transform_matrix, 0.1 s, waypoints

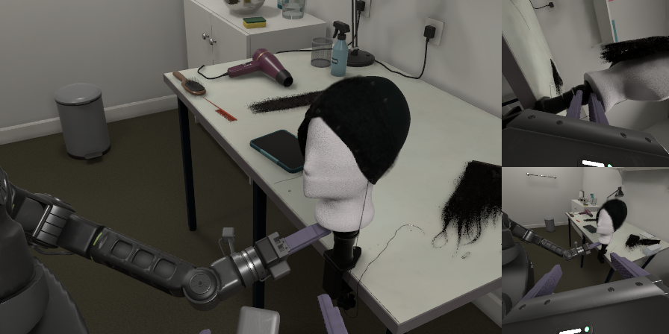R 329 -187 334, 43 79 -44, 90 -33 29, 110. L 639 143 100, 97 -5 24, -24 -50 83, 17. Camera 173 -464 721, 38 75 -54, 89 -45 0
right matrix: -0.086 0.900 0.427 0.329 0.516 -0.327 0.792 -0.187 0.852 0.288 -0.436 0.334; gripper: 0.110
left matrix: -0.078 -0.236 0.969 0.639 0.864 -0.501 -0.053 0.143 0.498 0.832 0.243 0.100; gripper: 0.017

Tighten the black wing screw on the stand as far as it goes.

right matrix: -0.086 0.900 0.427 0.329 0.516 -0.326 0.792 -0.187 0.852 0.289 -0.436 0.334
left matrix: -0.085 -0.230 0.969 0.645 0.857 -0.513 -0.047 0.143 0.509 0.827 0.241 0.101
